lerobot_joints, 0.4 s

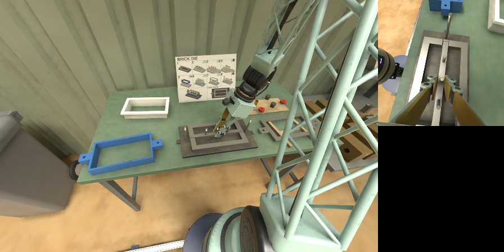R joints 19 27 137 41 29 -145, 513 -58 52, 1 33 -94, 100 -4 0, 21. Torso joints 70. Base. Head -11 48. Camera 57 195 648, 66 -13 -74, -19 -98 0
{"j1.pos": 19.3, "j2.pos": 26.6, "j3.pos": 136.9, "j4.pos": 40.7, "j5.pos": 28.6, "j6.pos": -145.1, "grip.pos": 12, "t1.pos": 70.1, "forward.pos": 0.0, "left.pos": 0.0, "turn_left.pos": 0.0, "pan.pos": -11.1, "tilt.pos": 47.9}

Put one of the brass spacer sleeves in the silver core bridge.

{"j1.pos": 19.3, "j2.pos": 24.5, "j3.pos": 136.3, "j4.pos": 37.8, "j5.pos": 30.6, "j6.pos": -141.7, "grip.pos": 20, "t1.pos": 70.0, "forward.pos": 0.0, "left.pos": 0.2, "turn_left.pos": 0.0, "pan.pos": -11.1, "tilt.pos": 47.9}
